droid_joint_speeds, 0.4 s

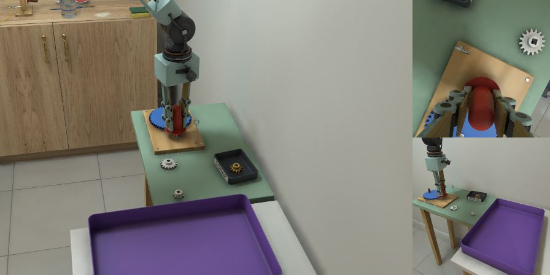R joints -10 57 85 0 38 83, 912 158 876, 0 0 -100, -95 -30 0, 35. Torso joints 219. Camera 610 -1239 1830, 23 78 -58, 97 -25 5

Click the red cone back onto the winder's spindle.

[0.00, 0.00, -0.01, 0.00, 0.00, 0.00, 0.63, 0.001]
